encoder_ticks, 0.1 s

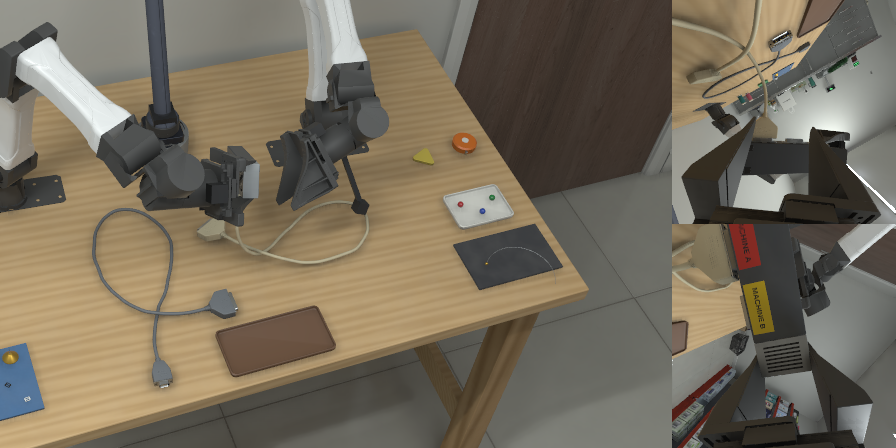R joints 32 11 93 17 29 28, 335 57 1060, -10 96 -25, -58 15 80, 56. L joints 3 -37 153 11 25 -76, 303 150 944, 29 -92 -25, 76 6 64, 70. Camera 1477 -368 2391, -58 30 -76, 32 94 13
2410,2173,3102,2246,2383,2369,56,2084,1631,3784,2171,2332,1185,70

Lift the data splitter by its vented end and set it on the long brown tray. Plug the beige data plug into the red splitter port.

2405,2201,3060,2300,2421,2439,46,2072,1623,3763,2195,2375,1246,70
